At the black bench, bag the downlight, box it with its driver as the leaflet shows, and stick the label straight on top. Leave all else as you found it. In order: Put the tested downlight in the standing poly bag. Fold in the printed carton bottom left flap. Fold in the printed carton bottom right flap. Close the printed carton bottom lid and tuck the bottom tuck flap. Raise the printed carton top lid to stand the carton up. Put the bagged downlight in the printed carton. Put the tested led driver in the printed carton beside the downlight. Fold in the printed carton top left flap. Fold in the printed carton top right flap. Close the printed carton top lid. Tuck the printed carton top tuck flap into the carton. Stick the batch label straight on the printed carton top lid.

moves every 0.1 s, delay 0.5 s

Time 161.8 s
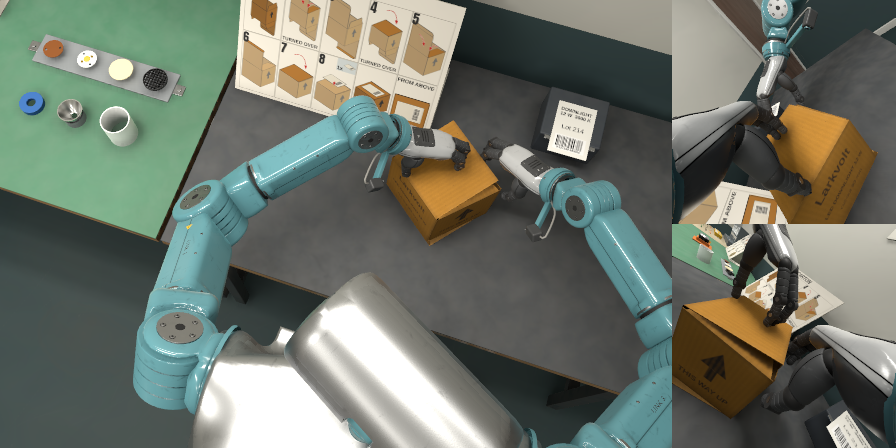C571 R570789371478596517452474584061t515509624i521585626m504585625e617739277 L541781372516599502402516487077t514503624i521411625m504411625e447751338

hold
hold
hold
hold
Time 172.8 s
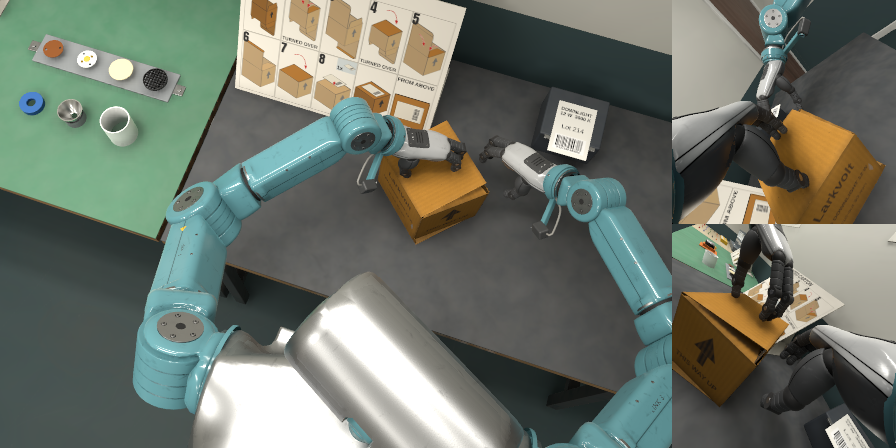C571 R571789372476596516449473582062t515508624i521586625m504585625e617739278 L539780371518598502402518488069t515495625i521411625m504411625e444752337

hold
hold
hold
hold
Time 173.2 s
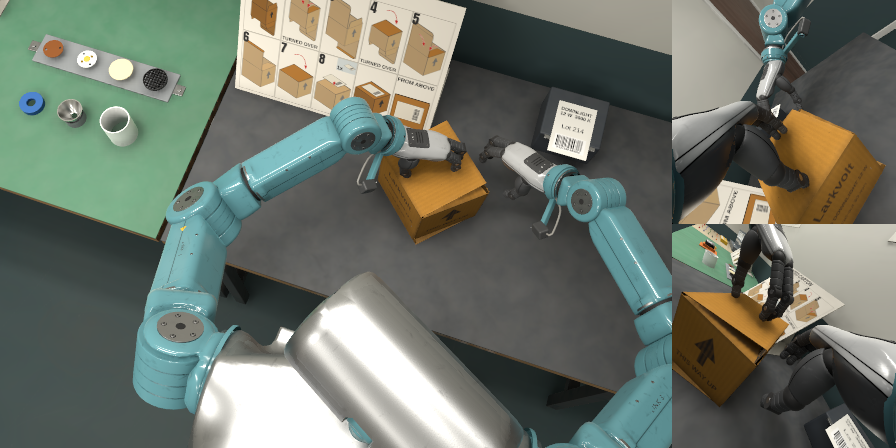C571 R571789372476596516449473582062t515508624i521586625m504585625e617739278 L539780371518598502402518488069t515495625i521411625m504411625e444752337

hold
hold
hold
hold
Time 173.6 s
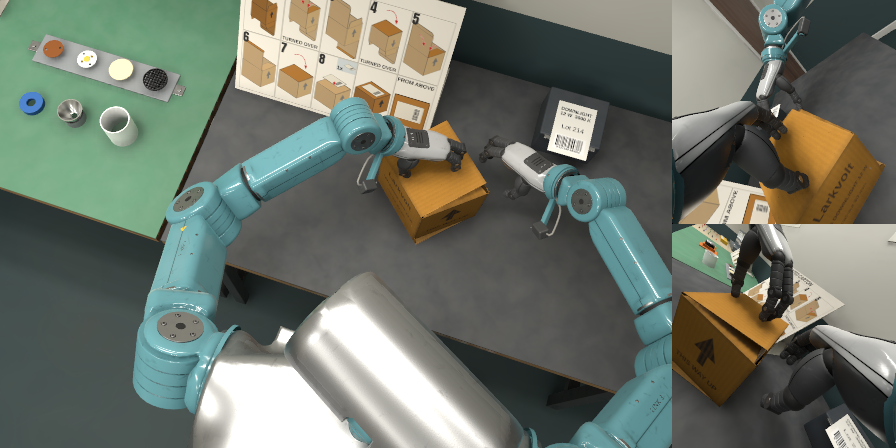C571 R571789372476596516449473582062t515508624i521586625m504585625e617739278 L539780371518598502402518488070t515496624i521411625m504411625e444752337

Lt500501501
hold
Lt500500501
hold
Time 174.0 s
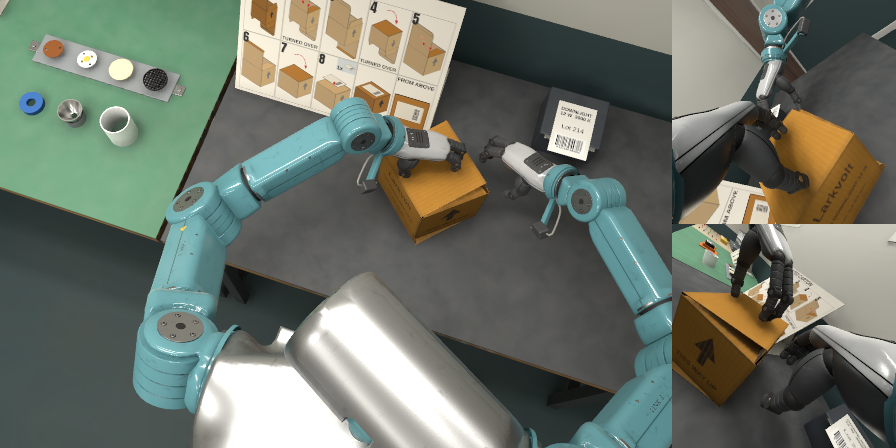C571 R571789372476596516449473582062t515508624i521586625m504585625e617739278 L539780371518598502402518488070t515496624i521411625m504411625e444752337

hold
hold
Lt500500499
hold
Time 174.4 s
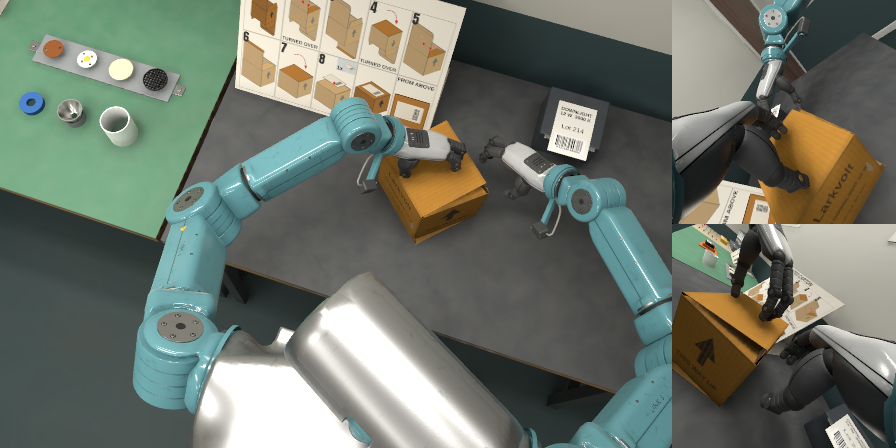C571 R571789372476596516449473582062t515508624i521586625m504585625e617739278 L539780371518598502402518488070t515496625i521411625m504411625e444752337

hold
hold
hold
hold
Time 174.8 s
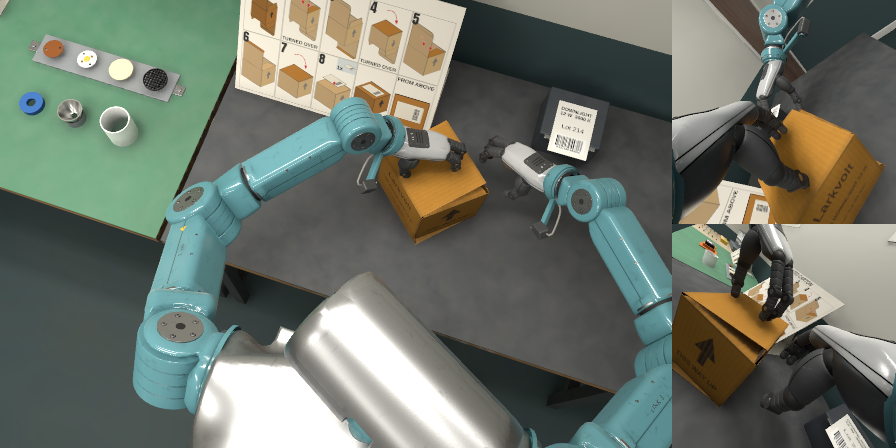C571 R571789372476596516449473582062t515508624i521586625m504585625e617739278 L539780371518598502402518488070t515496625i521411625m504411625e444752337

hold
hold
hold
hold
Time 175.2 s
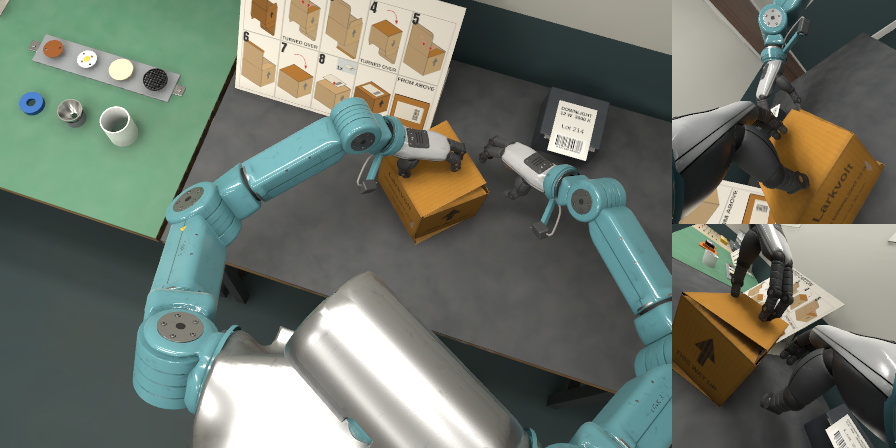C571 R571789372476596516449473582062t515508624i521586625m504585625e617739278 L539780371518598502402518488070t515496624i521411625m504411625e444752337

hold
Lt501499501
hold
hold
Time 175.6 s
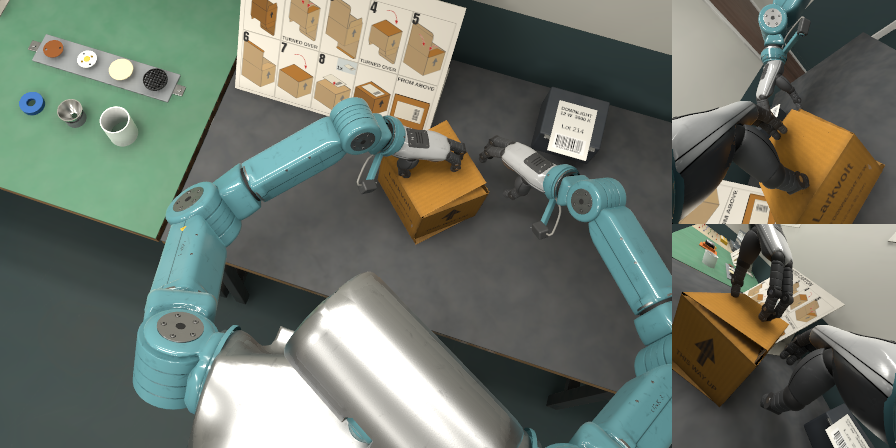C571 R571789372476596516449473582062t515508624i521586625m504585625e617739278 L539780371518598502402518488070t515496624i521411625m504411625e444752337

hold
hold
hold
hold
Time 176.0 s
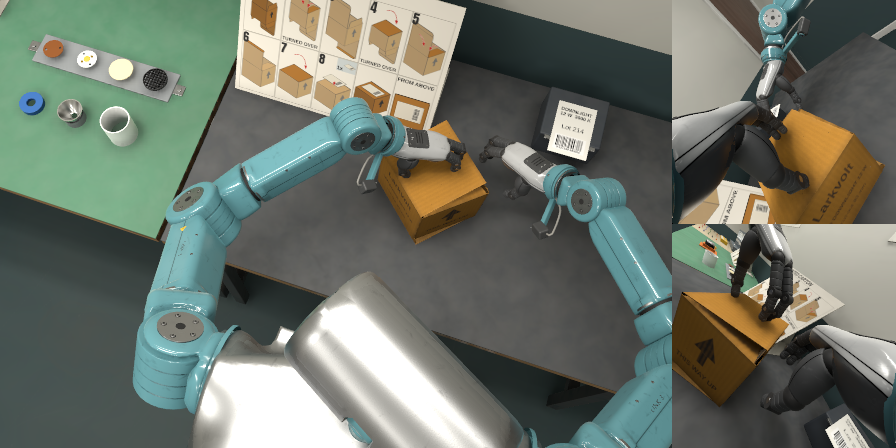C571 R571789372476596516449473582062t515508624i521586625m504585625e617739278 L539780371518598502402518488070t515496624i521411625m504411625e444752337

Lt500499500
hold
hold
hold
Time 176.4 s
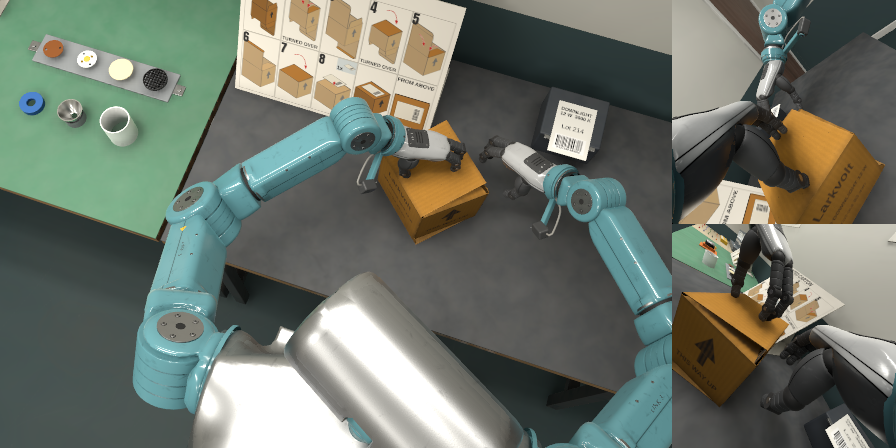C571 R571789372476596516449473582062t515508624i521586625m504585625e617739278 L539780371518598502402518488070t515496625i521411625m504411625e444752337

hold
hold
hold
Lt500499499
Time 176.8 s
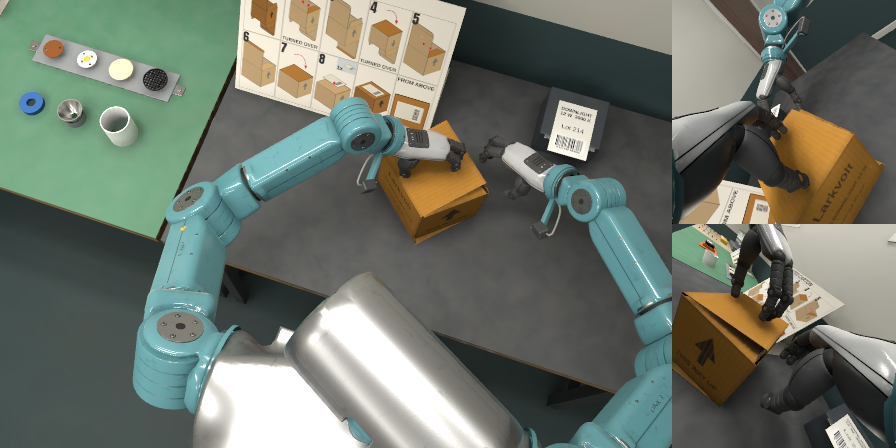C571 R571789372476596516449473582062t515508624i521586625m504585625e617739278 L539780371518598502402518488070t515496625i521411625m504411625e444752337

hold
hold
hold
hold
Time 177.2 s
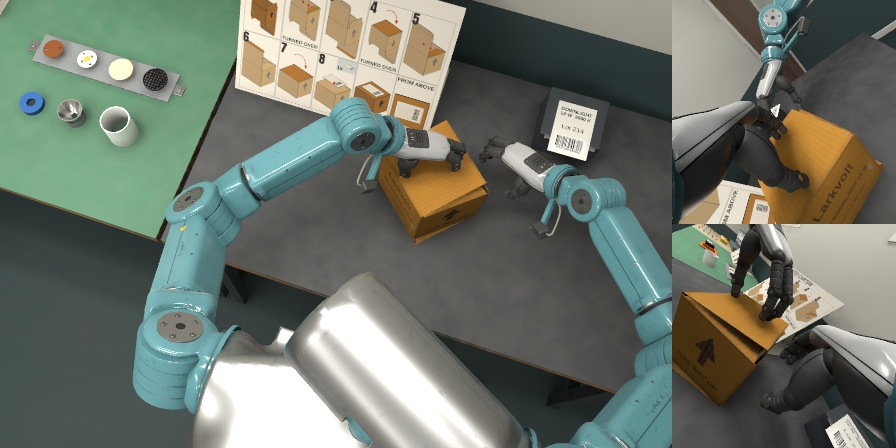C571 R571789372476596516449473582062t515508624i521586625m504585625e617739278 L539780371518598502402518488070t515496625i521411625m504411625e444752337

Lt501499501
hold
hold
hold
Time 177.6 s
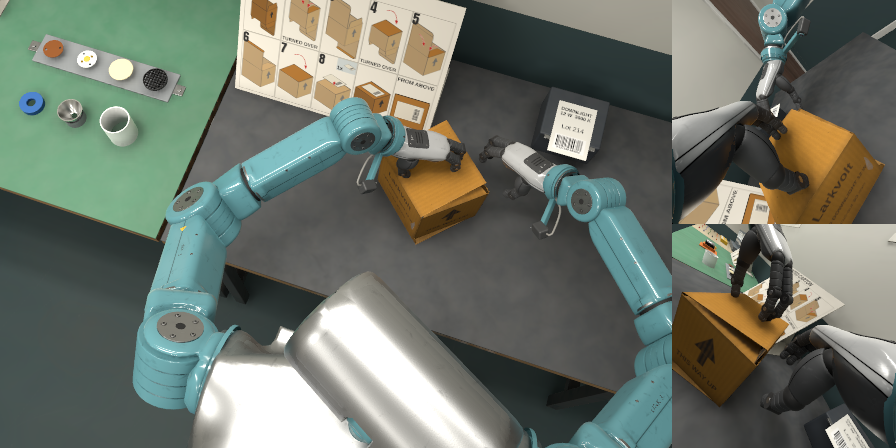C571 R571789372476596516449473582062t515508624i521586625m504585625e617739278 L539780371518598502402518488070t515496624i521411625m504411625e444752337

hold
hold
hold
hold
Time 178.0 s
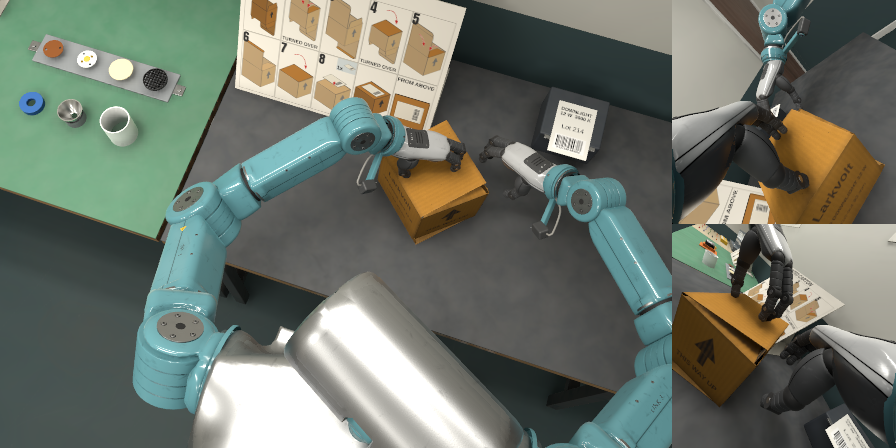C571 R571789372476596516449473582062t515508624i521586625m504585625e617739278 L539780371518598502402518488070t515496624i521411625m504411625e444752337

hold
hold
hold
hold
